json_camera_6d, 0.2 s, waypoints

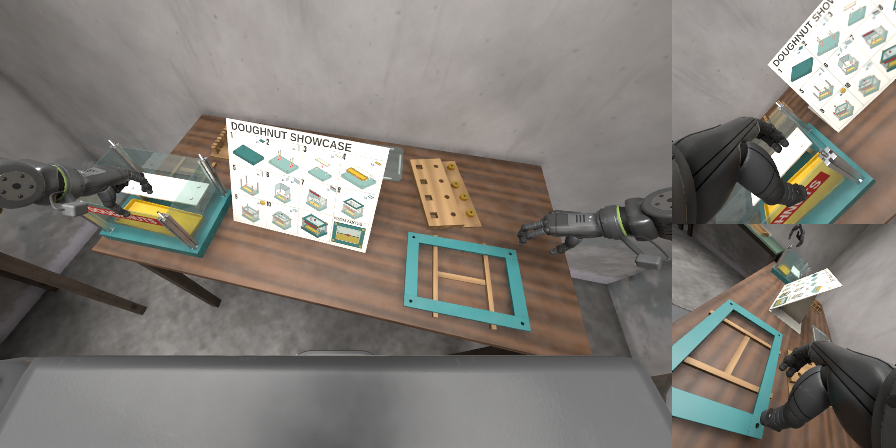R 467 49 577, -1 53 85, -90 -38 22, 53, tips 13 7 105, 20 72 105, 5 72 105, -9 34 56, -18 33 50. L -436 -51 545, -4 49 87, -30 82 -48, 52, tips 12 -8 105, 20 -72 105, 5 -73 105, -9 -34 54, -18 -32 49. Base. Head 0 58. Camera 668, 0 -52 -85
{"right": {"position": [0.467, 0.049, 0.577], "rotation": [-0.442, 0.759, -0.478, -0.897, -0.381, 0.225], "gripper": 0.053, "thumb": [0.013, 0.007, 0.105], "index": [0.020, 0.072, 0.105], "middle": [0.005, 0.072, 0.105], "ring": [-0.009, 0.034, 0.056], "little": [-0.018, 0.033, 0.050]}, "left": {"position": [-0.436, -0.051, 0.545], "rotation": [0.952, 0.281, -0.117, -0.303, 0.825, -0.477], "gripper": 0.052, "thumb": [0.012, -0.008, 0.105], "index": [0.020, -0.072, 0.105], "middle": [0.005, -0.073, 0.105], "ring": [-0.009, -0.034, 0.054], "little": [-0.018, -0.032, 0.049]}, "base": [0.000, 0.000, 0.000], "head": [0.000, 1.018]}

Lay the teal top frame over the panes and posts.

{"right": {"position": [0.481, 0.084, 0.629], "rotation": [-0.271, 0.820, -0.504, -0.963, -0.232, 0.139], "gripper": 0.053, "thumb": [0.013, 0.007, 0.105], "index": [0.020, 0.072, 0.105], "middle": [0.005, 0.072, 0.105], "ring": [-0.009, 0.034, 0.056], "little": [-0.018, 0.033, 0.049]}, "left": {"position": [-0.367, -0.035, 0.546], "rotation": [0.898, 0.393, -0.200, -0.440, 0.775, -0.454], "gripper": 0.053, "thumb": [0.013, -0.007, 0.105], "index": [0.020, -0.072, 0.105], "middle": [0.005, -0.072, 0.105], "ring": [-0.009, -0.034, 0.054], "little": [-0.017, -0.032, 0.049]}, "base": [0.000, 0.000, 0.000], "head": [0.000, 1.018]}
